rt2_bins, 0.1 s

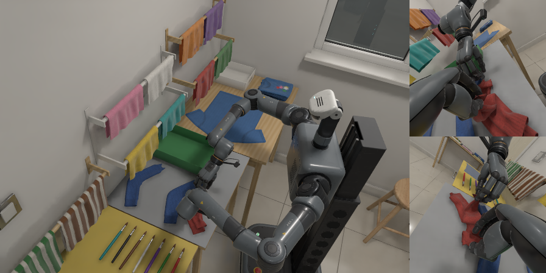R 493 28 58, 9 11 -99, 59 79 14, 19, tips 17 32 123, 25 66 125, 6 68 125, -14 67 121. L 526 155 84, 0 -17 -99, 3 98 -17, 0, tips 18 -45 120, 25 -61 125, 6 -60 125, -13 -53 121. Base. Camera 465 1039 1346, 4 -73 -68, -99 -12 7

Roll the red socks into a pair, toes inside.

0 128 129 124 126 128 130 203 128 124 129 128 130 129 128 127 128 128 128 128 128 128 128 128 128 128 255 128 128 128 128 128 128 128 128 128 128 128 128 128 128 128
